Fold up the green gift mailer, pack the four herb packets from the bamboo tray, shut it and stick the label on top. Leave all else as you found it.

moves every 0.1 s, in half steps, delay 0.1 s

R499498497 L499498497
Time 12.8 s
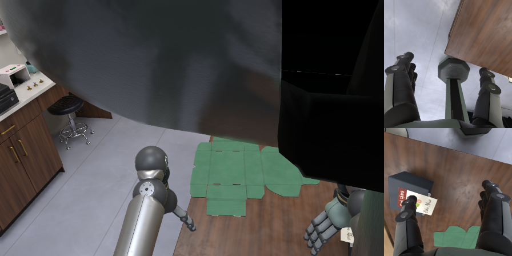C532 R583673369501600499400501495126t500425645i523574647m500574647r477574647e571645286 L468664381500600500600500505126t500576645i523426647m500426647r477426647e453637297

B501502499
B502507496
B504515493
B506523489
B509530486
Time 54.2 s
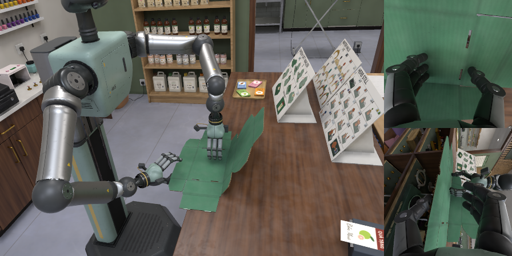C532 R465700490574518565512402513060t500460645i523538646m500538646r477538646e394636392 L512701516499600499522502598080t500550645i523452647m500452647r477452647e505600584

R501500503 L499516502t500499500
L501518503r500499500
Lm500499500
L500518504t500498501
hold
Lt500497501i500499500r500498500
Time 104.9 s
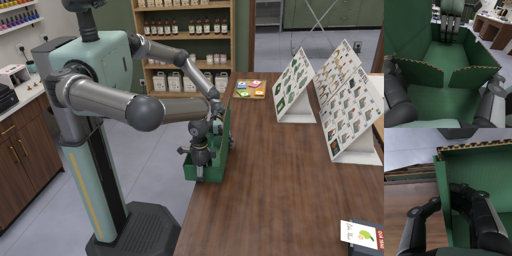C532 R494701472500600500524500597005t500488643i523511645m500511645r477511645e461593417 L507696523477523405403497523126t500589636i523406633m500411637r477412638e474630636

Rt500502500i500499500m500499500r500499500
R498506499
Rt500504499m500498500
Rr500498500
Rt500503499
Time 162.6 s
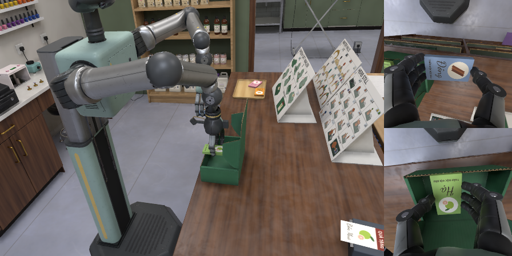C532 R513683493499600500526500597051t500465645i523533647m500533647r477533646e477575442 L503667553496599484525517595089t500555645i523448647m500448646r477448646e491578634

R526574504e517548534
R511578497
R502558497
R497532498
R497514498
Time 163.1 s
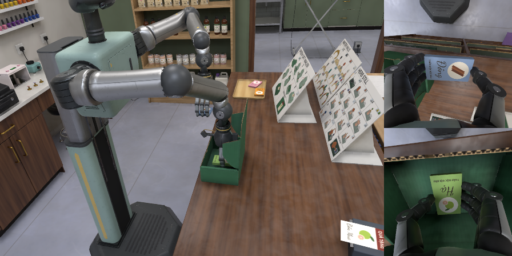C532 R519701495500600500526500596051t500465645i523533647m500533647r477533646e480586447 L503667553496599484525517595089t500555645i523448647m500448646r477448646e491578634

R497506498
R498500499
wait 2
Rt500506499i500496499m500496499r500496499
Rt500501500i500500501m500499500r500499500
Rt500499500i500501500m500501500r500501500
Ri500501500m500501500
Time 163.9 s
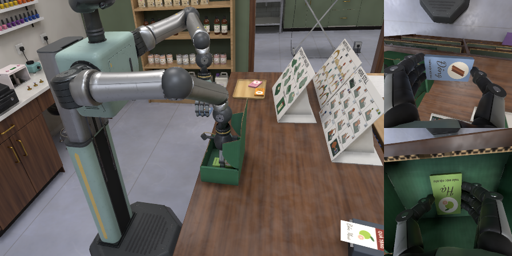C532 R518702495500600500526500597054t500463645i523534647m500534647r477534646e480587447 L503667553496599483525517595089t500555645i523448647m500448646r477448646e491578634

Rt500500499i500502500m500501500r500501500
Rt500499500m500502500r500502500
Rt500496500i500506500m500505500r500505500
Rt500494500i500507500m500505500r500505500
Rt500496500i500507499
Rt500498500i500503500
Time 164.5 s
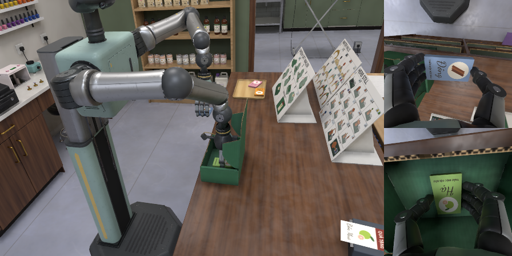C532 R518702495500600500526500597062t500459645i523540647m500539647r477539646e480587447 L503667553496599483525517595089t500555645i523448647m500448646r477448646e491578634

Ri500500499
Ri500499500
hold
Ri500499500
hold
R497476498
R495438497
R485414493
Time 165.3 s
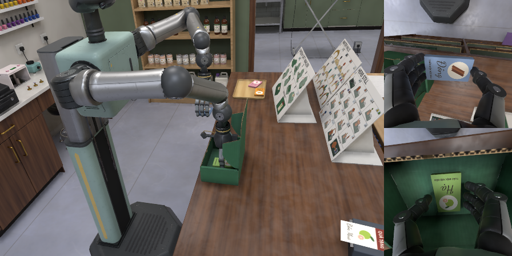C532 R518696495500600500526500597064t500458645i523540646m500540647r477539646e480583445 L503667553496599483525517595089t500555645i523448647m500448646r477448646e491578634

R474414489
R456428480503500499500e476448455 L500504477503500499500
R436442470507500500500e467456435 L509514437507500497500
R428460453507500500500e460468421 L513520407511502497500
R431474436507500500500 L514522398511502497500
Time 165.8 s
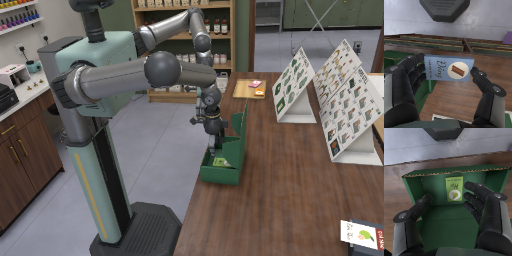C532 R505678489502600504526496596064t500458645i523540646m500540647r477540646e471570429 L505670542497599488526513596089t500555645i523448647m500448646r477448646e501577619

R435482427506500499500 L513522400509500496500
R435484427506500499500 L513520404509500496500
R438482426510500499500 L514518405509500496500e529502374
R444482427518500497500 L515514404507500497500e517502378
R448484425526498495500 L518514403507500497500
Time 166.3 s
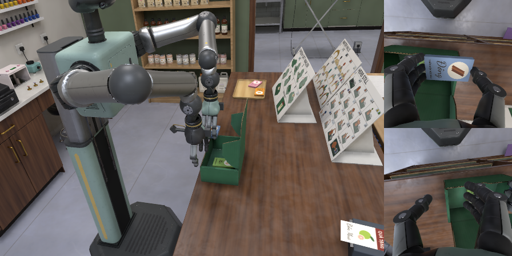C532 R489673469504599514526485595064t500458645i523540646m500540647r477540646e450569402 L510676514499600497526503596089t500555645i523448647m500448646r477448646e511577585

R452484425530498493500e358532395 L524518409507500497500
R451484427533498492500e344540410 L530530422
R452484430533498492500e340554428 L534544441
R462488448525500494500e377550456 L531558465
R482492477511500497500 L520572487
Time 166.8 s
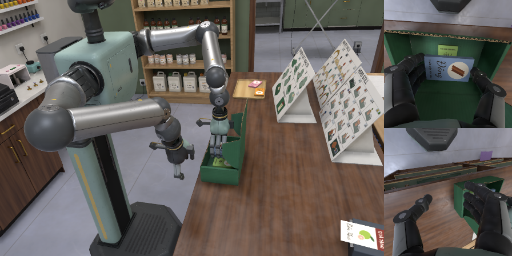C532 R476669450511590542523457587064t500458645i523540646m500540647r477540646e410581380 L517686495499600501526499596089t500555645i523448647m500448646r477448646e510584562

L511568502
L503544507
L500520504
L497508501
hold
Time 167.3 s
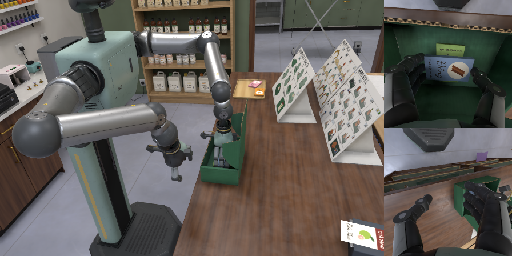C532 R476669450511590542523456587064t500458645i523540646m500540647r477540646e409581380 L519697495500600500526500596089t500555645i523448647m500448646r477448646e510592560

hold
hold
L501500503
hold
hold
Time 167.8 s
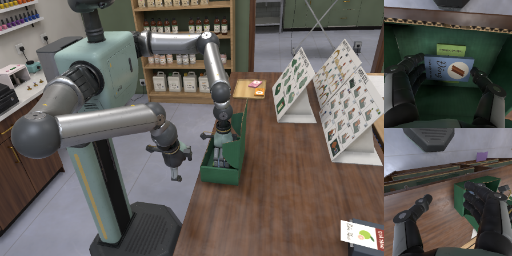C532 R476669450511590542523456587064t500458645i523540646m500540647r477540646e409581380 L519698494500600500526500596089t500555645i523448647m500448646r477448646e510592560

hold
R498498503
R499498506 L498498503
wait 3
Lt500493500i500504500m500504500r500504500
Lt500501500i500500501m500500501r500500501
Li500499500m500499500r500499500
Li500499500m500499500r500499500
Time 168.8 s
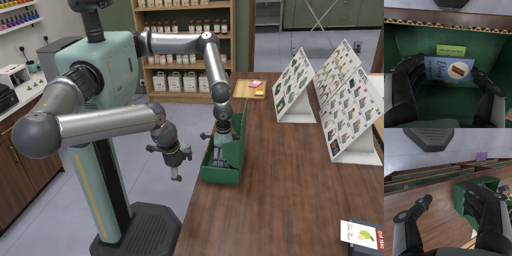C532 R476669450511590542523456587064t500458645i523540646m500540647r477540646e409581380 L519698494500600500526500596092t500557645i523447647m500447647r477447647e510592560

Lt500500501i500499500m500499500r500499500
Lt500501500i500499500m500499500r500499500
Lt500504500i500495500m500495500r500495500
Lt500506500i500495500m500495500r500494500
Lt500504500r500495500
Lt500501500
hold
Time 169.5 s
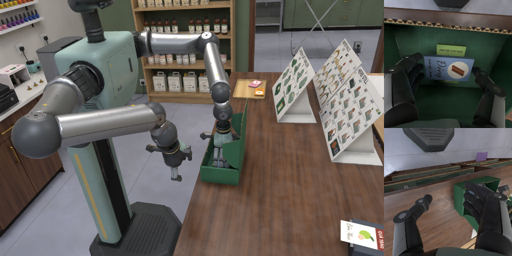C532 R476669450511590542523456587064t500458645i523540646m500540647r477540646e409581380 L519698494500600500526500596102t500561645i523441647m500441647r477440647e510592560

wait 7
L499454506
L494410510
R498498503 L478406528497500501500e503436544
L460428553496500500500e504450569
L457446577494500501500
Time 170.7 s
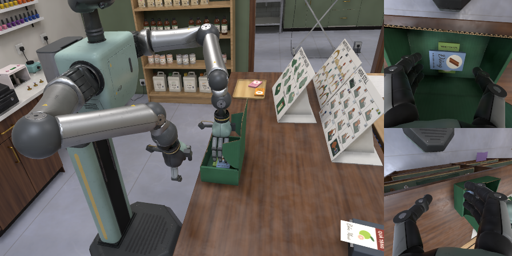C532 R476669450511590542523456587064t500458645i523540646m500540647r477540646e409582380 L516682499500600499526501596102t500561645i523441647m500441647r477440647e511580570

L463462590493500503500
L472474598493500503500
L478478604493500503500
L482480602488500504500e471498633
L483482600480500506500e453506655
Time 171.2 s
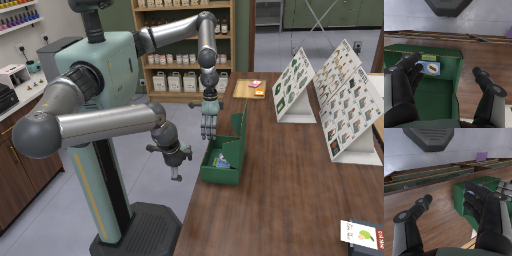C532 R476669450511590542523456587064t500458645i523540646m500540647r477540646e409582380 L508673524499600491526509596102t500561645i523441647m500441647r477440647e507577604

L485482599471500508500e429520663
L486480598468498510500
L487480596465498511500
L490482588466498509500
L492490554478498505500
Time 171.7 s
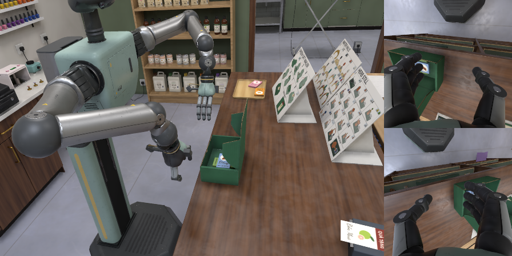C532 R476669451511590542523456587064t500458645i523540646m500540647r477540646e409581380 L504668550491592463524538589102t500561645i523441647m500441647r477440647e480586647

L495496516493500503500
hold
hold
hold
L498498503
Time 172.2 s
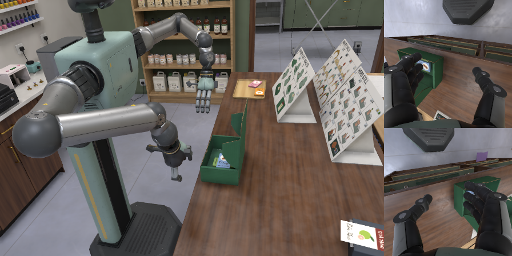C532 R477669450511590542523456587064t500458645i523540646m500540647r477540646e410581380 L504667553489590458523544587102t500561645i523441647m500441647r477440647e477587649

B500503503
B500510513
B500521527
R500498507500500500500 B499532541
R502496513 B498541553
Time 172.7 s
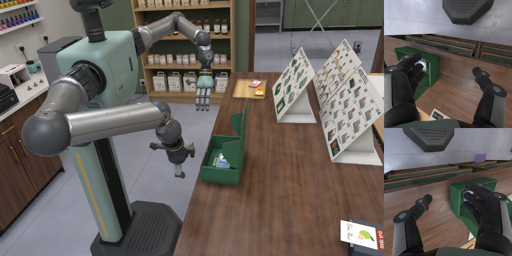C532 R482669460508590544518456588064t500458645i523540646m500540647r477540646e422581390 L503667565492590458518543589102t500561645i523441647m500441647r477440647e469587663

B497549562
B497554569
B497555571
B496556573
B496554571
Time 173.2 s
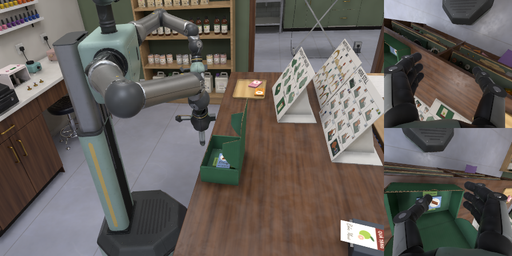C532 R499669513497590544495456590064t500458645i523540646m500540647r477540646e460582431 L494667620502590456495544590102t500561645i523441647m500441647r477440647e435587707

B497549564
B498543556
B499535545
B499525532
B499513518
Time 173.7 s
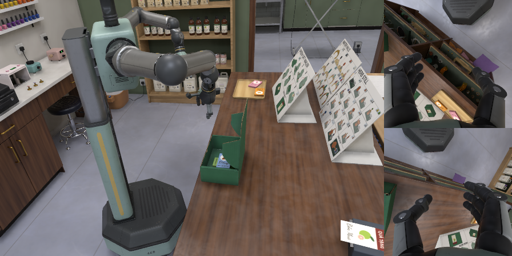C532 R503669560488590542476457587064t500458645i523540646m500540647r477540646e481582466 L475667663512590457476544587102t500561645i523441647m500441647r477440647e404587733

B502505509
B508504512
B517510525
B526516539
B534522551
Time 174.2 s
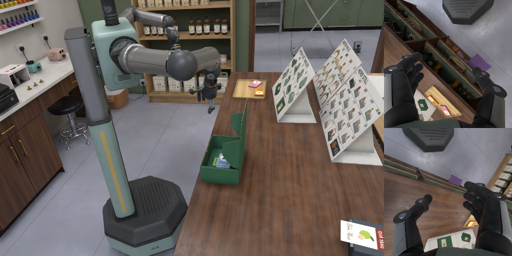C532 R508669572485589542470455584064t500458645i523540646m500540647r477540646e495581481 L472666673515590460470543585102t500561645i523441647m500441647r477440647e396587740

B539527561
B543530568
B546531572
B546531572
B544531570
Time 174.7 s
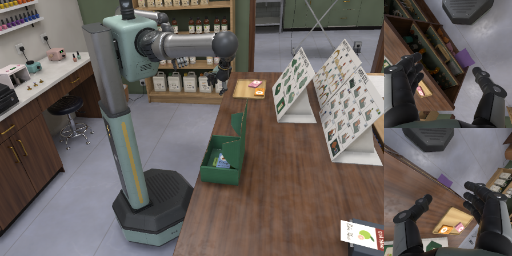C532 R524669625475590536450456575064t500458645i523540646m500540647r477540646e535582534 L465667714524590464450544575102t500561645i523441647m500441647r477440647e373587759

B541528565
B536524556
B530520547
B522514534
B512508519
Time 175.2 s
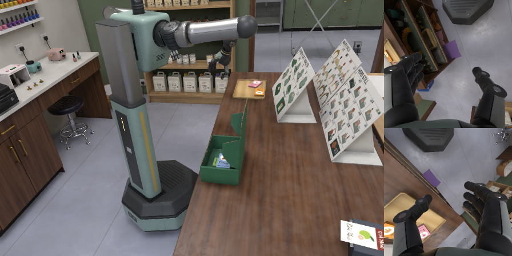C532 R526669672468590530435456562064t500458645i523540646m500540647r477540646e555581580 L449667746532590470435544562102t500561645i523441647m500441647r477440647e352587769

hold
hold
hold
hold
hold
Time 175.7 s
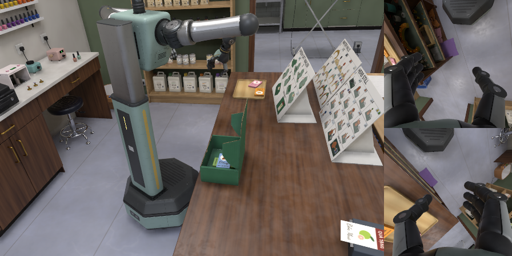C532 R526669675468590530434456561064t500458645i523540646m500540647r477540646e556581583 L448667748532590471434544561102t500561645i523441647m500441647r477440647e351587770

hold
hold
hold
hold
hold
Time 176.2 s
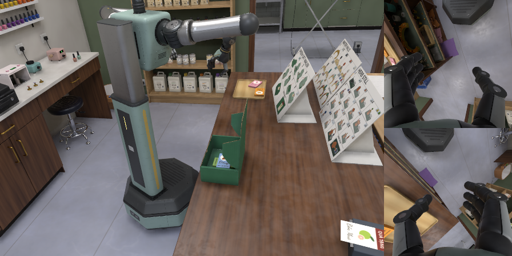C532 R526669676468590530434456561064t500458645i523540646m500540647r477540646e556582583 L448667748532590471434544561102t500561645i523441647m500441647r477440647e351587770

R538498512494498491500m500501500r500501500
R574498520486498484500
R587498526484498481500
R589498527482496479500
R588498524482496479500e506464581
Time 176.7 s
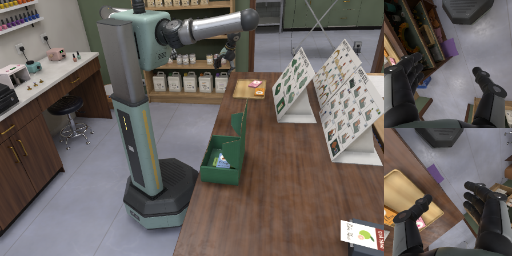C532 R542669680477595520429470563065t500458645i523540646m500540647r477540646e559576597 L448667749532590471434544561102t500561645i523441647m500441647r477440647e351587770

R587498523483498478500e502466577
R587498523483498478500e498472583
R585502522484498481500
R582510523487498483500
R576524521490498486500
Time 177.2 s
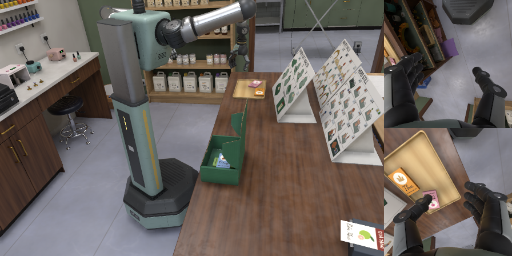C532 R567670686495600504423493564065t500458645i523540646m500540647r477540646e558570617 L448667748532590471434544561102t500561645i523441647m500441647r477440647e351587770

R569544517494498491500e502534558
R562562515e504550547
R558570513e503560540
R552566511e501562540
R532540506
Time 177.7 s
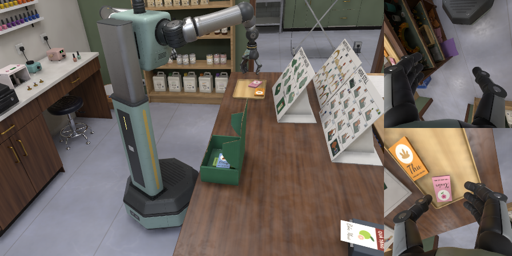C532 R585685691499600499422500563065t500458645i523540646m500540647r477540646e559582630 L448667748532590471434544561102t500561645i523441647m500441647r477440647e351587770

R509512501
R498498499
hold
R498502499
R504524500501496498500
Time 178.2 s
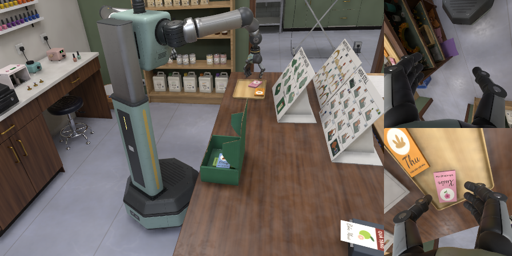C532 R588689691500600500422500563065t500458645i523540646m500540647r477540646e559584631 L448667748532590471434544561102t500561645i523441647m500441647r477440647e351587770

R509548501501494498500
R506552499
R502542501
R498528499
R497518498
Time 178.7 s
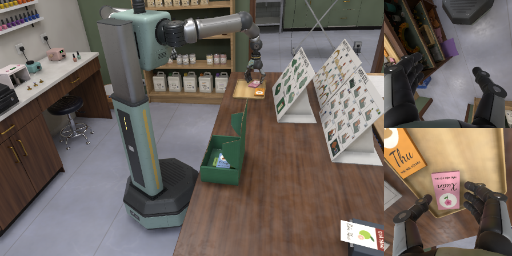C532 R589700692500600500421500561065t500458645i523540646m500540647r477540646e558591634 L448667749532590471434544561102t500561645i523441647m500441647r477440647e351587770

R499508497
hold
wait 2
Rt500504500i500496500m500497500r500496500
Rt500507500i500493500m500493500r500493500
Rt500505500i500495500m500490500r500495500
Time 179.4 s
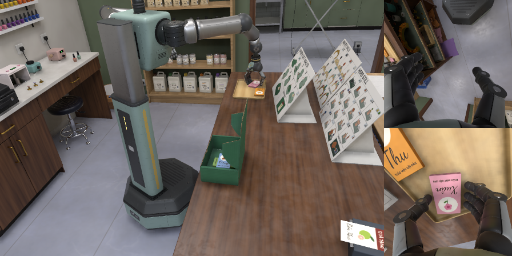C532 R589702692501600500421500561062t500459645i523539646m500539647r477539646e558592634 L448667748532590471434544561102t500561645i523441647m500441647r477440647e351587770

Rt500505500i500495500m500495500r500495500
Rt500501500i500495500m500495500r500495500
Ri500500501m500499500r500499500
Rt500506499i500499500m500497499r500499500
Rt500512498i500497499m500495499r500497499
Rt500515497i500494498m500493498r500494499
Ri500494499
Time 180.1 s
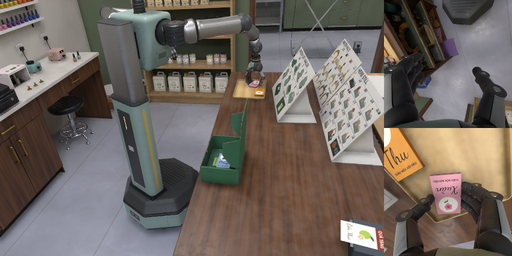C532 R589702692501600500421500561051t500464645i523533646m500533647r477534646e558592634 L448667748532590471434544561102t500561645i523441647m500441647r477440647e351587770

Ri500493499m500491499r500493499
Rm500491499
hold
Rt500513498
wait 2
R498482499
R498460499
R495430497
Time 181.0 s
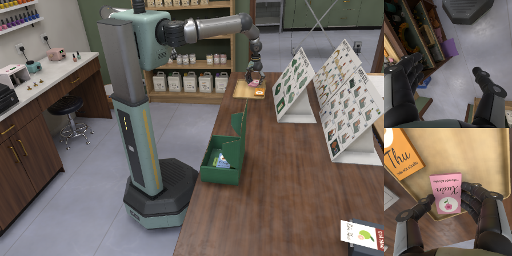C532 R589698692501600500421500561051t500464645i523533646m500533647r477533646e559590633 L448667749532590470434544561102t500561645i523441647m500441647r477440647e351587770

R485412493
R456426484503500502500e503452464
R425450477504502505500e506468449
R411460473503504507500e505480447
R408460473503504507500
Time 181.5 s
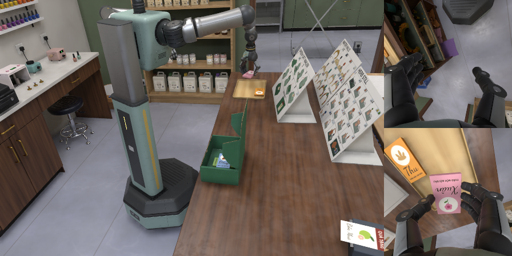C532 R575681688498600503422497562051t500464645i523533646m500533647r477533646e560579620 L448667748532590470434544561102t500561645i523441647m500441647r477440647e351587770

R406460472503502507500
R406462472503502507500
R405470471505504508500
R401478474505504508500
R402484472505504508500e498500473
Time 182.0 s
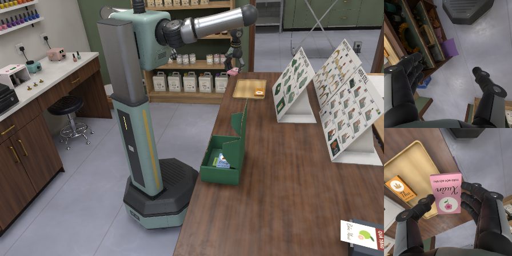C532 R549672681493600507424490564051t500464645i523533646m500533647r477533646e560577607 L448667748532590470434544561102t500561645i523441647m500441647r477440647e351587770

R402486472505504508500e498498477
R401486474506504509500e498500477
R409486476506504509500
R445490482
R479496492
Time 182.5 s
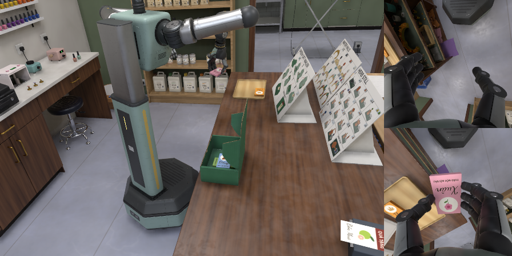C532 R526668675488599512427483566051t500464645i523533646m500533647r477533646e560577601 L448667748532590470434544561102t500561645i523441647m500441647r477440647e351587770

hold
R500500500499500502500
hold
B499500493
B498499480
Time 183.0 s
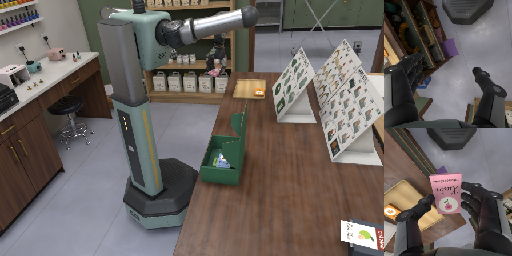C532 R525668675487598512428483567051t500464645i523533646m500533647r477533646e559577600 L448667748532590470434544561102t500561645i523441647m500441647r477440647e352587770

B497499465
B495499452
B494499442
B493498434
B493498430
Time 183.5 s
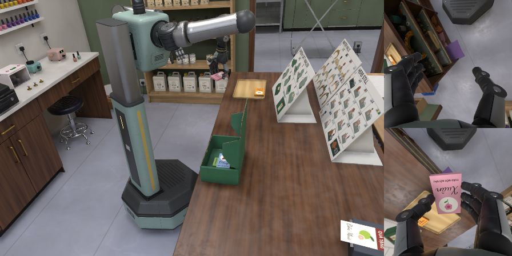C532 R529668655489598514440483578051t500464645i523533646m500533647r477533646e552577580 L465667740527590465445544571102t500561645i523441647m500441647r477440647e370587777

B493498427
B493498428
B493498432
B494499441
B495499450
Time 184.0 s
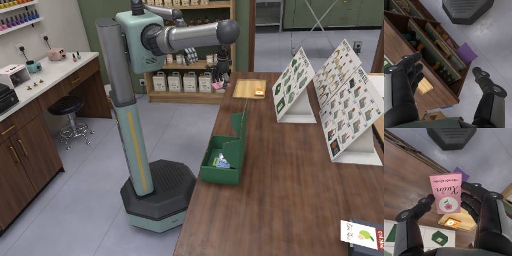C532 R527669619494598516464482592051t500464645i523533646m500533647r477533646e525577538 L489667719516590459468544584102t500561645i523441647m500441647r477440647e412587781

B496499463
B498499476
B499499488
B500499491
B501498481
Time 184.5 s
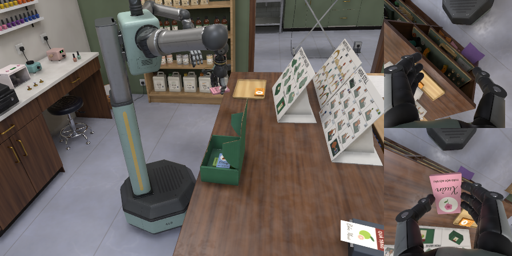C532 R524668609495598517472483594051t500464645i523533646m500533647r477533646e515577528 L496667712512590458475544586102t500561645i523441647m500441647r477440647e424587780

B501497466
B501496453
B501494442
B502493434
B502493430
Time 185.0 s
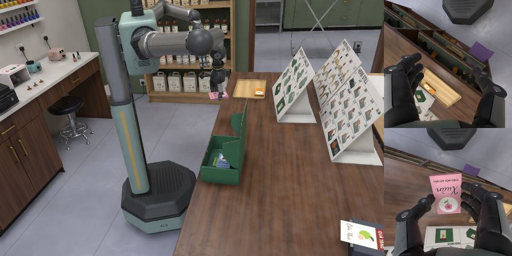C532 R520668590498599517488483598051t500464645i523533646m500533647r477533646e501577513 L509667695505590456489544589102t500561645i523441647m500441647r477440647e445587776

B501493429
B501493429
B502494433
B502494442
B501495451
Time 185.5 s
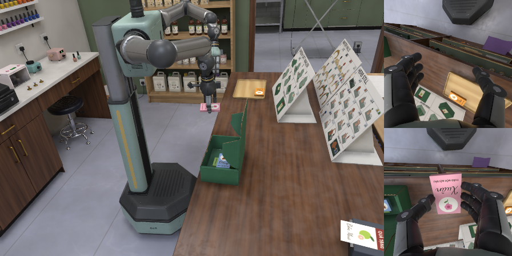C532 R506668558503598517516482597051t500464645i523533646m500533647r477533646e462577488 L524667662493590457515544589102t500561645i523441647m500441647r477440647e489587755

B500496463
B500498477
B500499491
hold
hold
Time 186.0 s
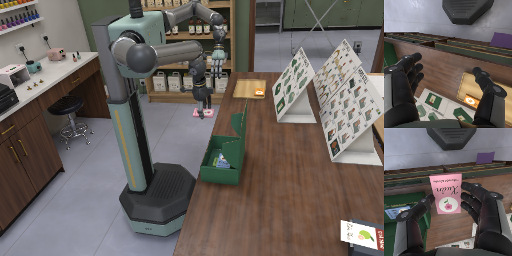C532 R500668550504598517523482596051t500464645i523533646m500533647r477533646e451577484 L526667653490590458522544587102t500561645i523441647m500441647r477440647e499587748

hold
hold
L504498500503500499500
L538500503512502496500t500501500i500499500m500499500
L577500505523502493500
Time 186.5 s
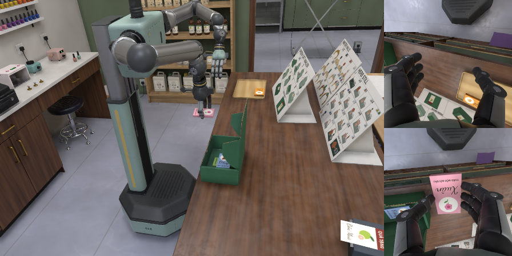C532 R500668550504598517523483596051t500464645i523533646m500533647r477533646e452577484 L530667654491592461523540589102t500561645i523441647m500441647r477440647e502586746

L596500505530502493500
L596502505530504493500e572466418
L593502506530504490500e565466411
L595500507530504490500
L592504508529502492500e554468402
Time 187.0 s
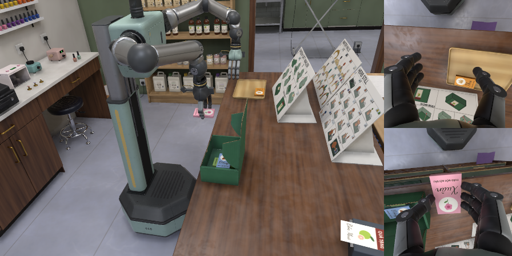C532 R500669550504598517523483596051t500464645i523533646m500533647r477533646e452577484 L555668656496599485527516595104t500562645i523440647m500440647r477440647e517579729

L587516507526502493500e547470402
L576540507516502493500e536498423
L563566509e529534445
L557580510e525556459
L550576510
